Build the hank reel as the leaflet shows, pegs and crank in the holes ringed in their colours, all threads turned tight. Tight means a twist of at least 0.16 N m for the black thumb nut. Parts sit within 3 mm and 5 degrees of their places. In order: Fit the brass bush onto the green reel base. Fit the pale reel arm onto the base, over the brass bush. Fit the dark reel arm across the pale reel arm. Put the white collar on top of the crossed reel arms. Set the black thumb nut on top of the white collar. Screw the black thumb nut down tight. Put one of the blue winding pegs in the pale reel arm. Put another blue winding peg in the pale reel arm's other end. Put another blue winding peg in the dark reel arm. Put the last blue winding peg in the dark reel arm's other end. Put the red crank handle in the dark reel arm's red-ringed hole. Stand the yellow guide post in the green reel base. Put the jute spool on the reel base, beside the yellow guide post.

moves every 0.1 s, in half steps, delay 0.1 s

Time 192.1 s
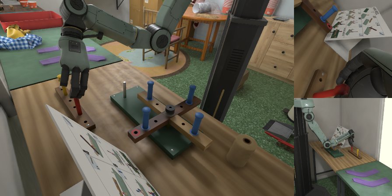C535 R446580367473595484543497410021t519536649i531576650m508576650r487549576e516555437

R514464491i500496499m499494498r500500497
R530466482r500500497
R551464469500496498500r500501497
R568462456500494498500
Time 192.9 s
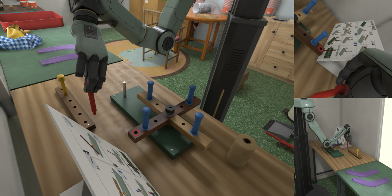C535 R465565355475595483548497412020t520536649i531576650m508576651r487550569e520556431

R580474449501492496500
R582478449500492498500
R584482449500492498500i499495499
R579488452498494498500
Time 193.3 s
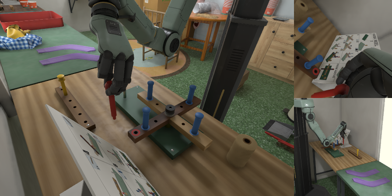C535 R483559343477596483553497415020t520536649i531575650m508575650r487552567e525555425

R565500460498494498500
R549510469
R526508483
hold
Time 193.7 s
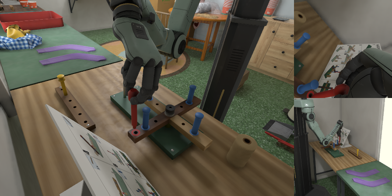C535 R498559334478596482556497417020t520536649i531575650m508575650r487552567e530556421

hold
hold
R499500504500500502500
R499502504497500504500
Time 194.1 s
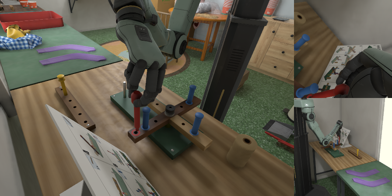C535 R499559333479596482556497418020t520536649i531575650m508575650r487552567e531556421

R499506504
R500508502500500502500
hold
hold
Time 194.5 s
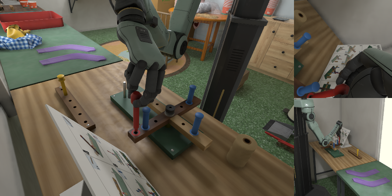C535 R499560334477595480556497418020t520536649i531575650m508575650r487552567e532557422

hold
R500502502
R500506500
R500508500
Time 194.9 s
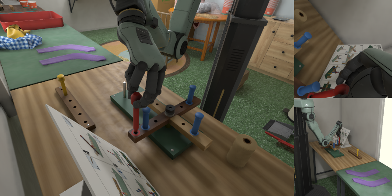C535 R499561334477595481557497418020t520536649i531575650m508575650r487552567e532557423

R500508500
R500508500
R500508500
R500508500
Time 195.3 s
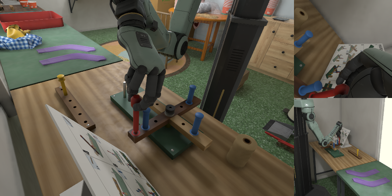C535 R499563334477595481556497418020t520536649i531575650m508575650r487552567e533557423

R500508500
R500506500
hold
Rm500492497
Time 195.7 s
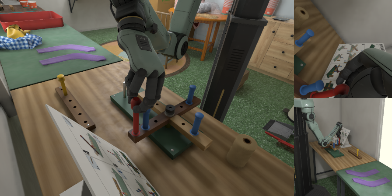C535 R499564334477595481556497418020t520536649i531575650m508575650r487552567e533558424

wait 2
R500506502
R500510502
R500508500
hold
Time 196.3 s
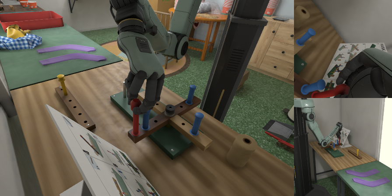C535 R499566334477595481556497418020t520536649i531575650m508575650r487552567e533558425

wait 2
Rt500506499i500498500m500496499
Rt501500500i500499500m500499500
Rt500499500i500501500m500501500
hold
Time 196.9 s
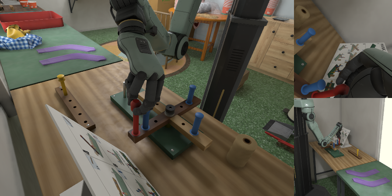C535 R499566334477595481556497418021t520535649i531576650m508576650r487552567e534558425

Rt500500499i500502500m500501500
Rt500499500m500501500
Rt500495500i500505500m500506500r500500501
Rt500492500i500508500m500509500r500498505
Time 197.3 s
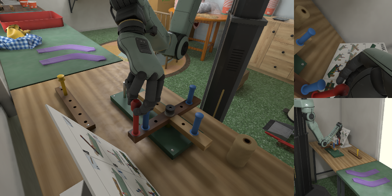C535 R499566334477595481556497418024t520534649i531577650m508577650r487552567e534558425

Rt500494500i500506500m500507500r500499506
Rt500498500r500499506
Rr500499506
Rr500498505
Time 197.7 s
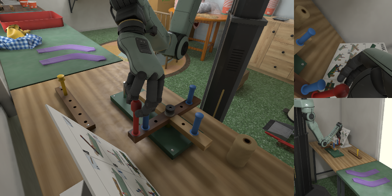C535 R499566334477595481556497418039t520527649i531584650m508585650r487551573e534558425

Rr500498505
hold
hold
R505478505t500499500i500501500
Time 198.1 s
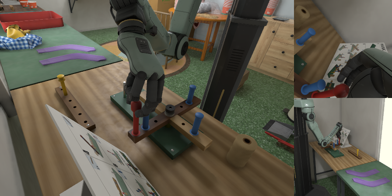C535 R499566334477595481556497418038t520528649i531584650m508585650r487548579e534558425

R510456510
R500442520502502500500
R482442531502504500500
R454456548500506500500
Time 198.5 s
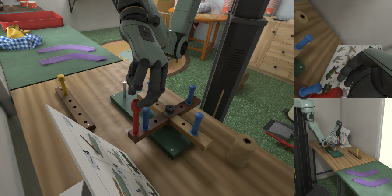C535 R499558336476595481556498417039t520527649i531585650m508585650r487548580e532557423

R430480564500508498500
R416498571500508498500
R415510569500510498500
R419518568502512500500
